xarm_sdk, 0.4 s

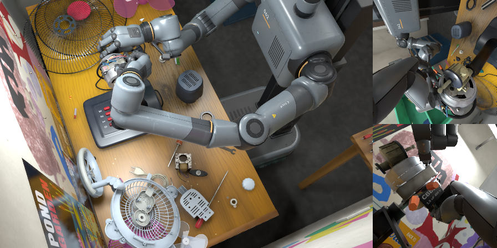R 678 -88 394, 84 -8 -54, 54 18 82, 0, tips 15 43 123, 24 48 124, 6 48 121, -14 43 56. L 624 -3 441, 37 -79 -49, 92 25 29, 3, tips 17 -31 107, 25 -59 109, 6 -43 69, -13 -40 61. Base. Camera 675 587 1384, -16 -35 -93, -95 32 4
right.set_servo_cartesian([677.8, -87.9, 394.2, 123.3, 11.0, 91.9])
right.set_gripper_position(0)
right.move_thumb(15.0, 42.8, 122.6)
right.move_index(23.6, 48.4, 124.2)
right.move_middle(5.6, 47.5, 121.3)
right.move_ring(-13.6, 43.2, 56.2)
left.set_servo_cartesian([623.8, -3.5, 440.8, 149.3, 55.4, 78.9])
left.set_gripper_position(31)
left.move_thumb(17.2, -31.4, 107.3)
left.move_index(25.1, -59.2, 108.6)
left.move_middle(5.6, -43.4, 69.0)
left.move_ring(-13.2, -40.4, 60.7)
base.move(0.0, 0.0, 0.0)

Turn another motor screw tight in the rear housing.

right.set_servo_cartesian([676.4, -87.2, 395.1, 123.2, 11.3, 92.1])
right.set_gripper_position(1)
right.move_thumb(20.0, 69.1, 110.3)
right.move_index(21.6, 24.4, 110.8)
right.move_middle(5.6, 39.7, 116.1)
right.move_ring(-13.4, 42.6, 56.5)
left.set_servo_cartesian([623.4, -3.0, 440.7, 150.4, 56.3, 80.0])
left.set_gripper_position(1)
left.move_thumb(17.2, -35.5, 107.3)
left.move_index(25.2, -57.3, 108.7)
left.move_middle(5.6, -43.4, 74.0)
left.move_ring(-13.2, -40.4, 65.7)
base.move(-0.1, 0.0, 0.0)
